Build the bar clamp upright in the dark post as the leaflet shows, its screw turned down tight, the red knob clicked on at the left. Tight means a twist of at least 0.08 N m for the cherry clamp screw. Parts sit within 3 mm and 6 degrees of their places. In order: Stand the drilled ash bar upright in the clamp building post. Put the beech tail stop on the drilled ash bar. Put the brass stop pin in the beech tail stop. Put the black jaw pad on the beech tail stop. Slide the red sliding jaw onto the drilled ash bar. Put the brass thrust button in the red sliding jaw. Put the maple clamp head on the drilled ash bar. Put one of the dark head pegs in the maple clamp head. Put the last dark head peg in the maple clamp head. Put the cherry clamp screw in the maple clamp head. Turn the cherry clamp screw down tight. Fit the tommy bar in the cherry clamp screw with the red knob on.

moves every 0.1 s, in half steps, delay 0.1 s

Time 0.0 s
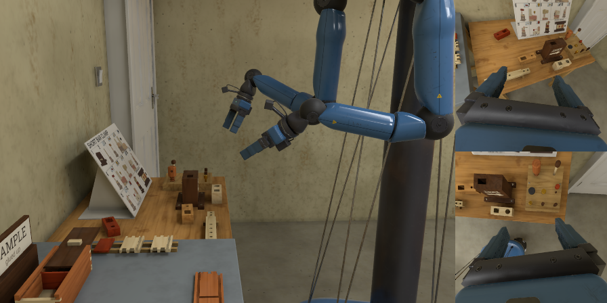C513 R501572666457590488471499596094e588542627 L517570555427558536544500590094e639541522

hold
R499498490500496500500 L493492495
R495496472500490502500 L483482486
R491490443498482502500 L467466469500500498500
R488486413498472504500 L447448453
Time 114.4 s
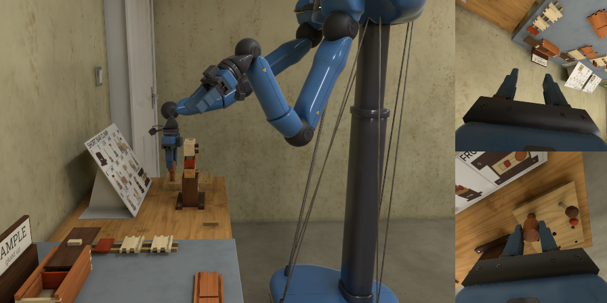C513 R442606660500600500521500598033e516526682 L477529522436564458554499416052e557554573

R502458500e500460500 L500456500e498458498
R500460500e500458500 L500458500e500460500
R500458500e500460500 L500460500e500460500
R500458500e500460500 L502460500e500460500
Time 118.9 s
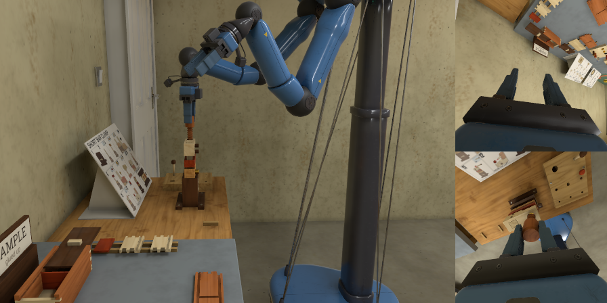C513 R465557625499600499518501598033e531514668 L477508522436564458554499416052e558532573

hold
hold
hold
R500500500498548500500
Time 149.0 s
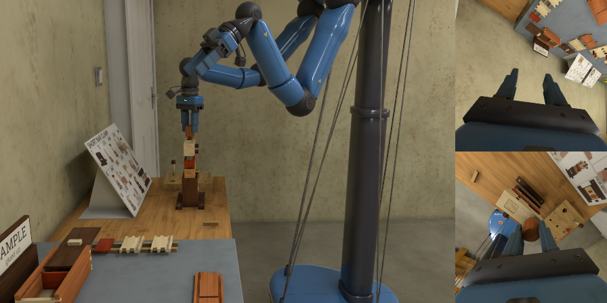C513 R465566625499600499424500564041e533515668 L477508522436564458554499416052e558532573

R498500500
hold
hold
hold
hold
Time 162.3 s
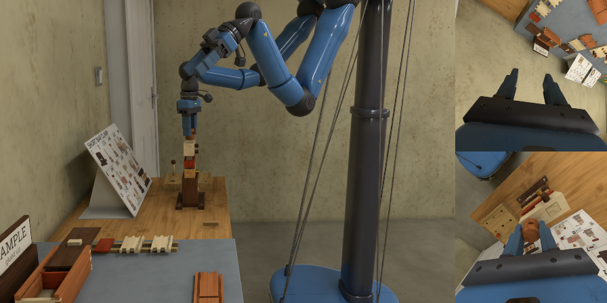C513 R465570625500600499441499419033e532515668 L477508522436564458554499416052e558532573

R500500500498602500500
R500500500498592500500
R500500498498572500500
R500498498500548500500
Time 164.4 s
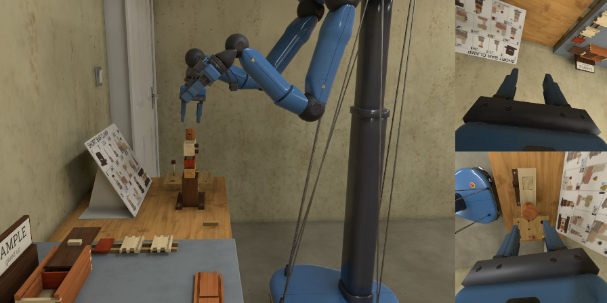C513 R465556635486599499405486473048e540524676 L464533575429570491512499401052e570539592

R483458596513444533500 L468550613500528496500
R477458595517444533500 L470550613500528496500
R469458593521446532500 L470550613502528496500
R462458592525446532500 L472552611502528496500
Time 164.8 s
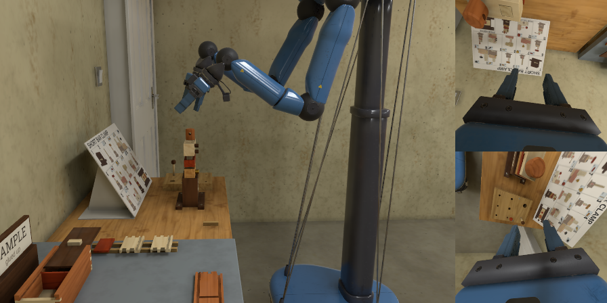C513 R461546656463593498430470435048e547531686 L457545600431572505491499400052e568539596

R454456593527448532500 L476554611500528496500
R448456591529452533500 L478554613500528496500
R442456590531454533500 L482554612500528496500
R438456588535456531500 L488556612500528496500
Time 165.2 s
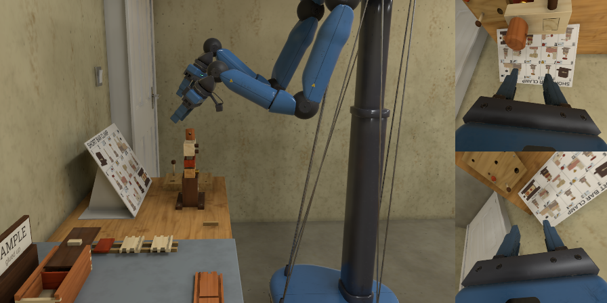C513 R450536676441581497469474409048e549533695 L452557625436575519470499405052e564537601

R437456580535460531500 L492556609500524496500
R440462570531466527500 L496558607500518496500
R453472553524476520500 L500560606500510498500
R469480533515486515500 L504562604500504500482
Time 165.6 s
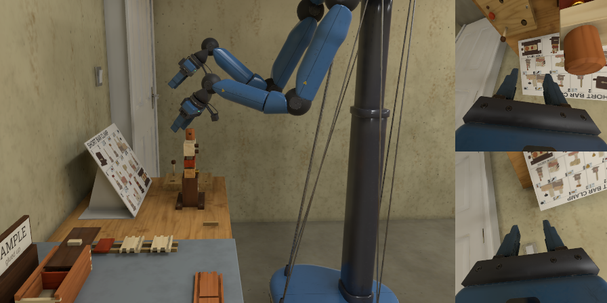C513 R437528693427568496500494400048e546532700 L451570649442577528455499410052e559535608

R487490515509494507500 L512562601
L515562601
L521560592
L522554584
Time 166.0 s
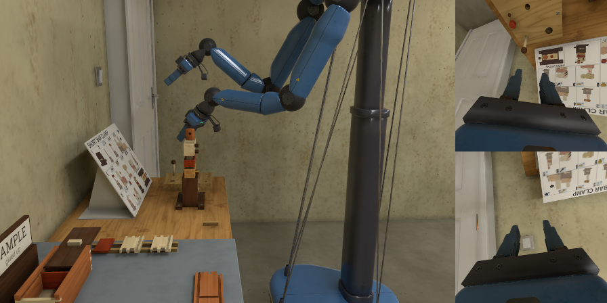C513 R434526696424565497504500400048e545532701 L453583669443577529455499411034e557533614

L518540563
L512526539
L506512518
hold
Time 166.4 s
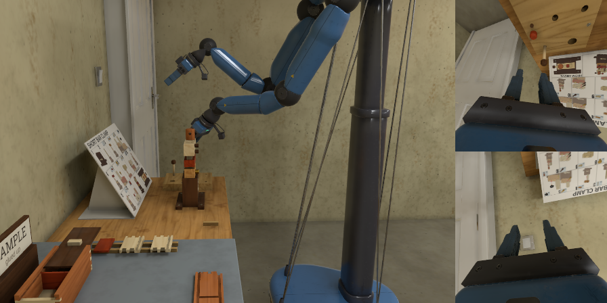C513 R434526696424565497504500400048e545532701 L457593684442577529455499411034e554529622

hold
hold
L500500500
R500504500 L500504500
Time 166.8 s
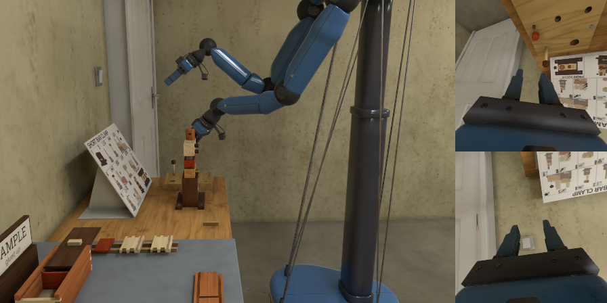C513 R434526696424565497504500400048e545532701 L457593684442577529455499411034e554529622

R500516500e500516500 L500516500e500516500
R500532500e500534500 L500532500e500534498
R500544500e502544502 L500544500e500542500
R498550500e506544501 L498550500e498540500
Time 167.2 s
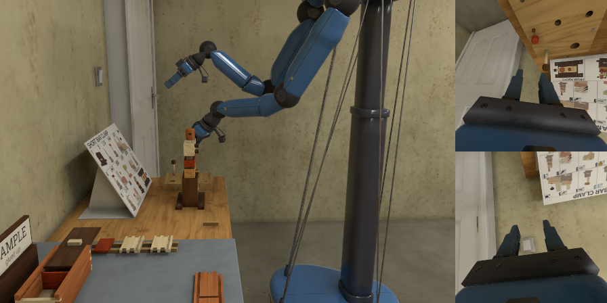C513 R434531696424565497504500400048e546538701 L457599684443577529455499411034e554535622

R500546500e504542502 L500548500e498540500
R500538500e500540500 L502540500e500542498
R500538500e500540500 L502538500e500542498
R502536500e498540500 L500536500e502542498
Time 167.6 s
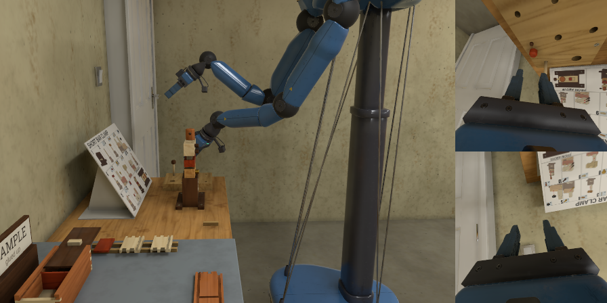C513 R434540696424565497504500400048e546545701 L457608684442577529455499411034e554542622

R502522500e494534501 L500524500e504540498
R500506500
hold
hold
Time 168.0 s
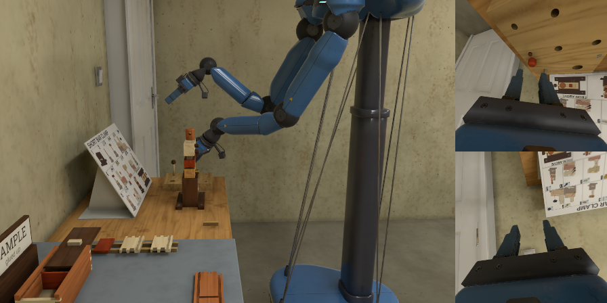C513 R434545696424564497504500400048e545551701 L457613684443577529455499411034e554549622

hold
hold
L494512503
L486524505
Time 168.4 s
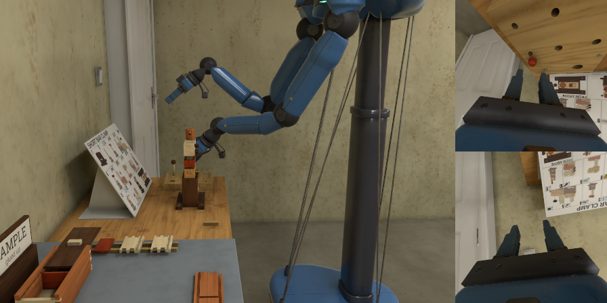C513 R434545696424565497504500400048e545551701 L457613684442577529455499411034e554549622

L483534508
L483536510
L487528507502502500500
L492516503
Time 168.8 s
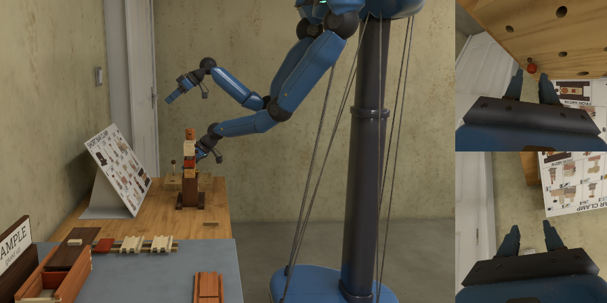C513 R434546696424565497504500400048e545552701 L453621686443577529454500411034e546542627

L496508500500500500500
L500504502
hold
hold
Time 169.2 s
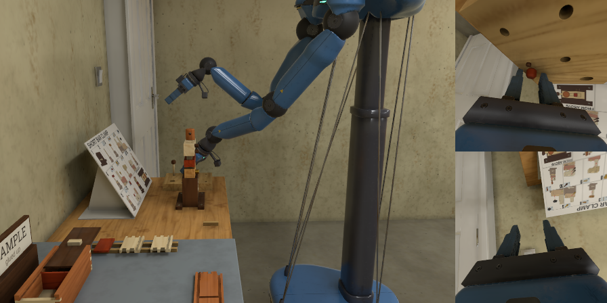C513 R434546696424565497504500400048e545552701 L452622687443576530454500411034e544541628

L500500500500500500466
hold
hold
hold
hold
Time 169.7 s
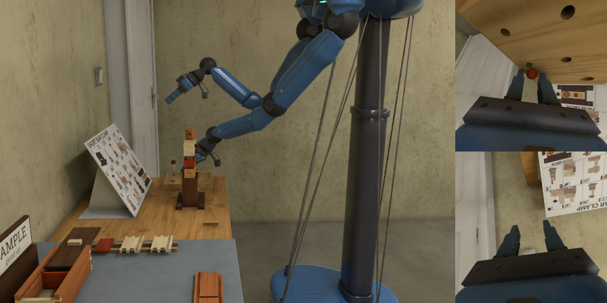C513 R434546696424565497504500400048e545552701 L452623687443576530454500411019e544541629

hold
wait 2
R502500498508494501500 L500488498
R504500496520488500500 L500472496504498500500
R505500491532480499500 L501448486510494497500
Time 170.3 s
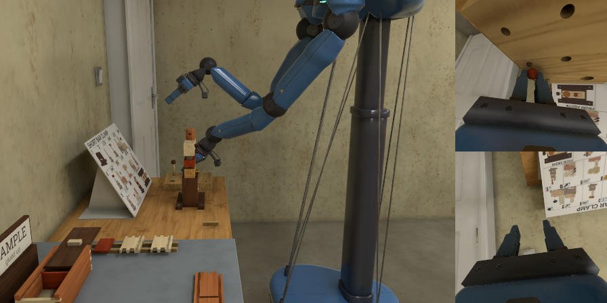C513 R434546696424565497507504400048e546552701 L452621686443576530454500411019e546543627

R507500487544472498500 L504428476515490493500
R509504485552466497500 L507410465523484488500
R508508483556464497500 L508398453531478485500
R509512485558462497500 L507394447536474481500
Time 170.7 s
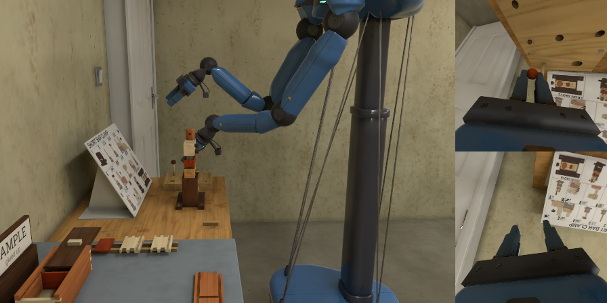C513 R435547693425566503529537412048e546552698 L453604680445576535464516408019e555551617

R509514485560462494500 L507394443538472476500
R507518485560462492500 L508396439538470472500
R508524483557462491500 L508398435539470470500
R508528483557462489500 L508402433541468466500
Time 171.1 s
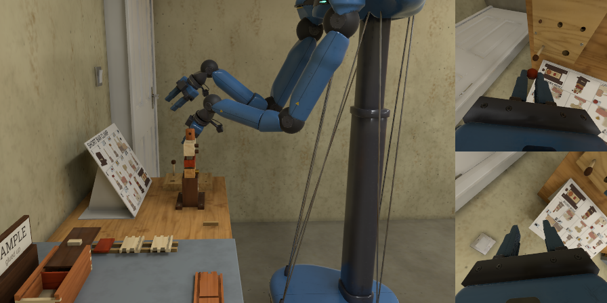C513 R437550690426566511553568449048e548553695 L455580667450574545490547412019e557553609

R509534485557460487500 L509408429542466460500
R509540485557460487500 L511418425542466456500
R509544485557460487500 L511426423542466454500
R510552483555460485500 L511440423540466450500
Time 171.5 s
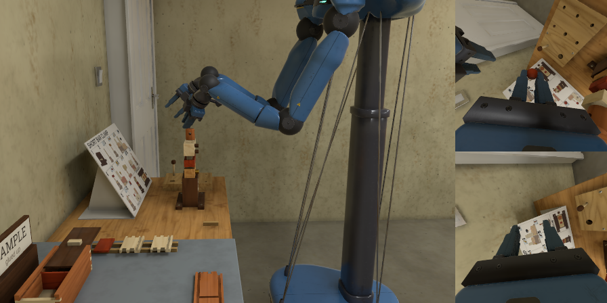C513 R439558686428567518568573500048e552554694 L458561651459571556528569433019e553552602

R510560483555462483500 L511454423535468446500
R509566485554460481500 L511470423533468445500
R509574485554460479486 L513486420529468443500
R511584485552460479500 L513504420527468441500
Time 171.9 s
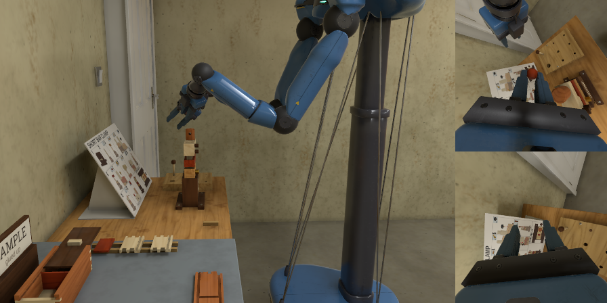C513 R441572683431568525569553549048e555555692 L461552634471569566568563464019e547550594

R510590483552460479500 L513520422525470441500
R509592485548462477500 L513540424520470440500
R509590485544466478500 L511556425516472440500
R507570489533474483500 L510562439511476447500
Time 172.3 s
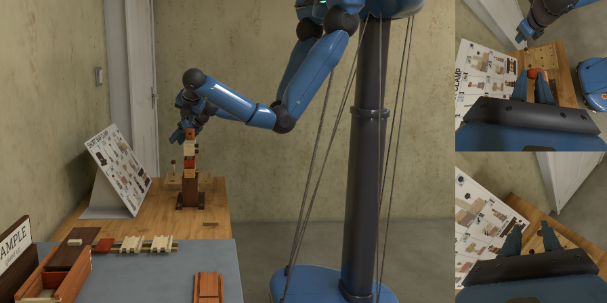C513 R443593680434568532555516582034e556555690 L464559617486566574595529492019e545548586

R505548493521482490500 L510560457508482457500
R504524498510490495500 L506542477503488472500
L503522494501494486500
L502508502
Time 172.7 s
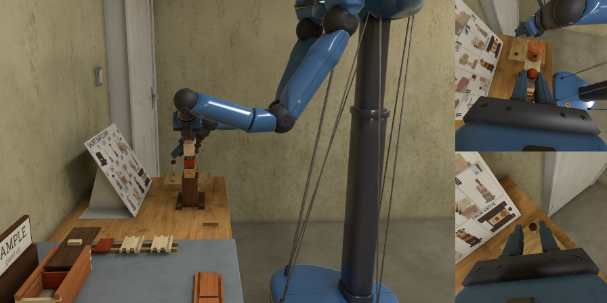C513 R444602678435568534546500589034e556555690 L465569609496564576600502504019e544547583

hold
R500500500
L500500500500498500500
hold
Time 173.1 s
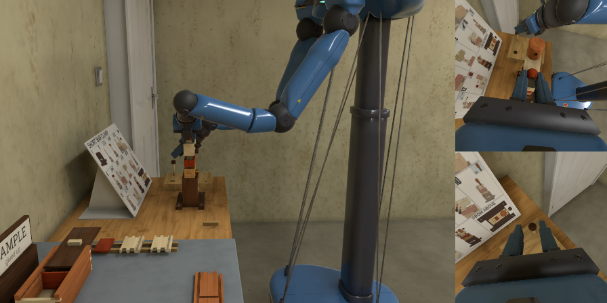C513 R444602678435568533546500589034e556555690 L466570609496565576600500505019e544547583

L500498500500500500500
R500500500
R494510505
R487522509
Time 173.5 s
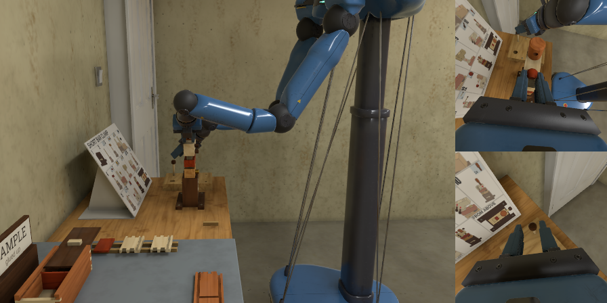C513 R444602678435568533546500589034e555555690 L466570609496565576600500506019e544547583

R483530512
R481530510
R485524507
R491516507
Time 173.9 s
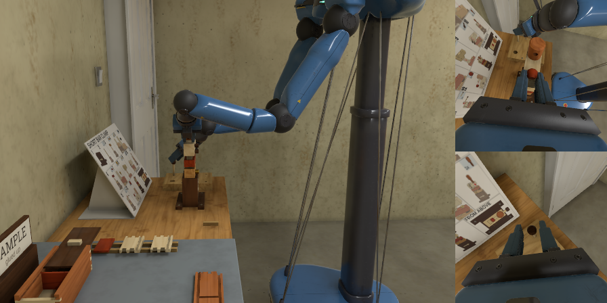C513 R440609681435568533546500589034e551553689 L465570609496565576600500506019e544547583

hold
R500500500
R500500498500500500466
hold
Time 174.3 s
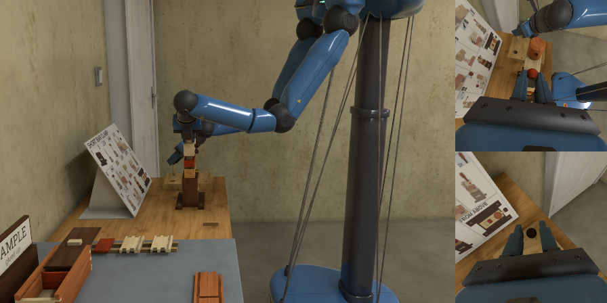C513 R439610681435568533546500589034e550553689 L466570609496565576600500506019e544547583

hold
hold
hold
hold
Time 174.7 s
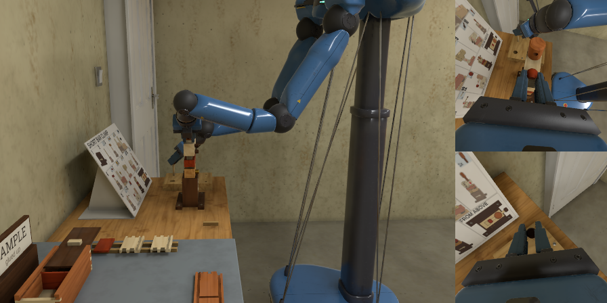C513 R439610681435568533546500589019e550553689 L465570609496565576600500506019e544547583

hold
hold
R500492500
R500482500
R500470500
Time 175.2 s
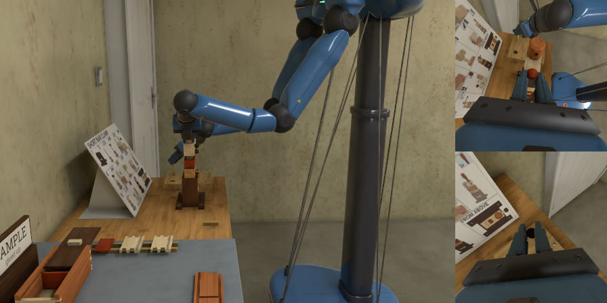C513 R439608681435568533546500589019e550553689 L465570609496565576600500506019e544547583

R502462500
R504456498496502498500
R506454495491506495500
R513458489481514486500
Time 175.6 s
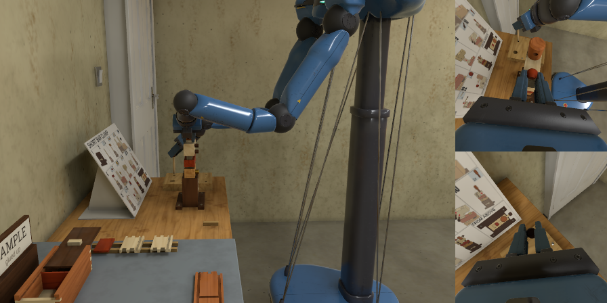C513 R439600681436570533547502588019e552553690 L465570609496565576600500506019e544547583

R520462482468520477500
R528466473457526470500
R533470469449530467500
R535468467446532465500
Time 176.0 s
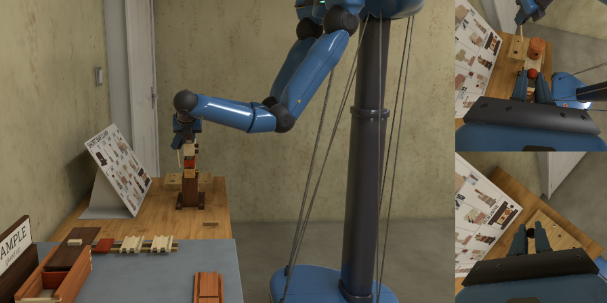C513 R445592675458589517565516574019e545550689 L465570609496565576600500506019e544547583

R537466464446532465500
R537464462446532463500
R535462463444532463500
R533462463444532463500
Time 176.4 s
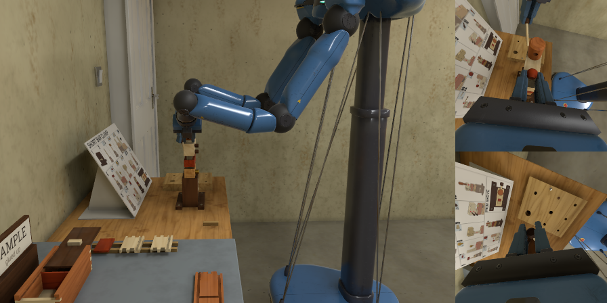C513 R453584667484598486585521548019e538547692 L465570609496565576600500506019e544547583

R533460463446532463500
R533458463446532463500
R531458463446532465500
R527462463453528468500
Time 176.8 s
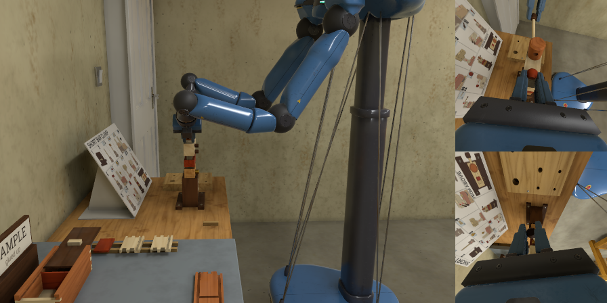C513 R460575659501586450598510519019e536546697 L465570609496565576600500506019e544547583

R521468466461524473500
R514478473474516482500
R506488481485508491500
R503496490
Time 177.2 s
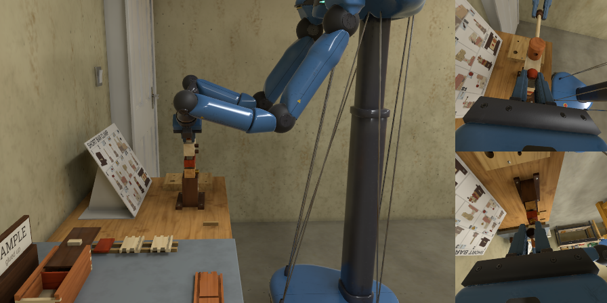C513 R463570653505574433600499506019e537547699 L465570609496565576600500506019e544547583

hold
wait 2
R502500498
R503500494498502502500
R503500492
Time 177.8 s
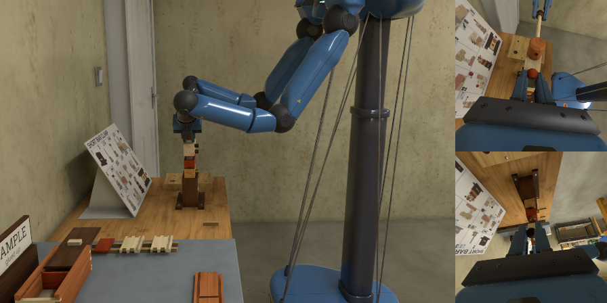C513 R464570652505573432600499505019e538547699 L465570609496565576600500506019e544547583

R501500490
R501498490
R501498490
R501500492
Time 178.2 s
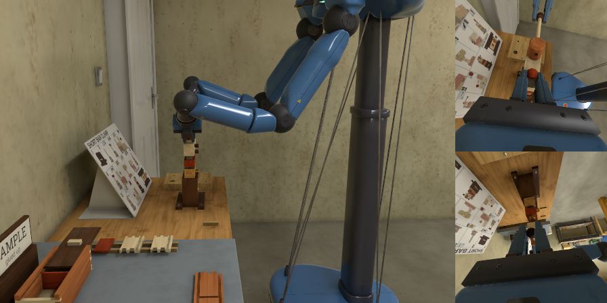C513 R464570650504573431600500505019e539548698 L465570609496565576600500506019e544547583

hold
hold
R500498500500500502500
hold
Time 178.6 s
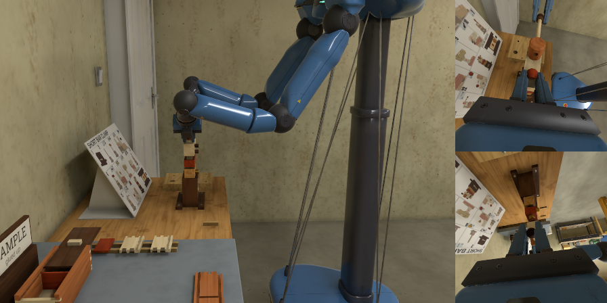C513 R464570649504573431600500505019e539548698 L465570609496565576600500506019e544547583

hold
R501500486
R501500472
R502500460
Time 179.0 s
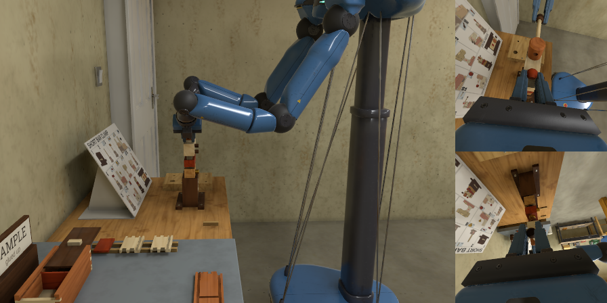C513 R464570647503573432600500505019e539548696 L465570609496565576600500506019e544547583

R504500453
R502498460
R503498468
R502500480
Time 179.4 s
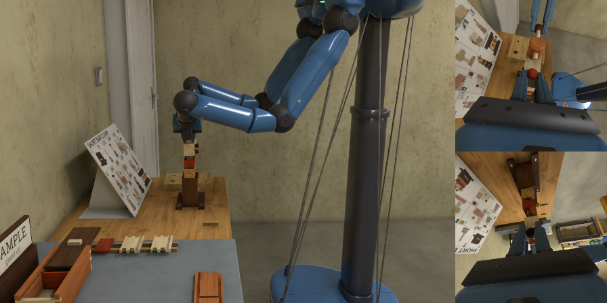C513 R464570638503573432600500505019e539547693 L465570609496565576600500506019e544547583

R501500490
hold
hold
hold
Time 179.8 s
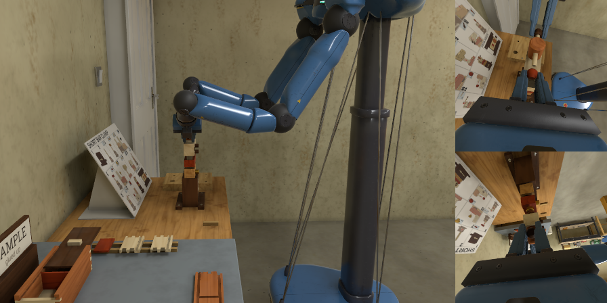C513 R465570636503573432600500505019e538547692 L465570609496565576600500506019e544547583

L502500502
L503498508498500500500
L501498510
L501498510498502502500
L501498510
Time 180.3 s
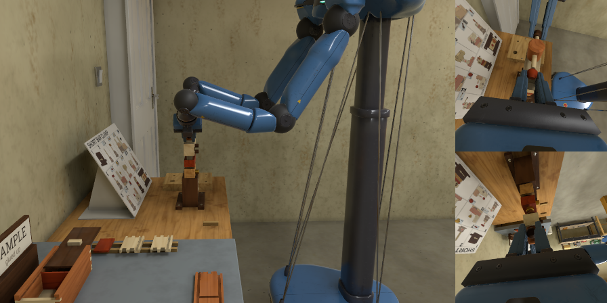C513 R465570636503573432600500505019e539547692 L466570611496565575600500505019e544547584

R500500498 L501498510
L499500510
L499500512
R502498500 L501500510
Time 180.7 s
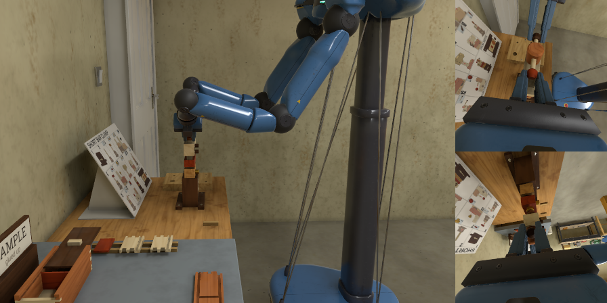C513 R464570635503573432600500505019e538547692 L466570613496566575600501505019e545548585

hold
hold
L500498502
hold
hold
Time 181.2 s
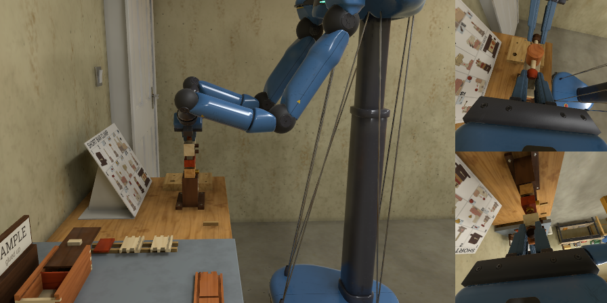C513 R465570636503573432600500505019e539547692 L466570614496566575600501505019e545548585

R502500496 L501500506
R501500494 L501500508
R501498490 L501498510
R501498486 L499498512
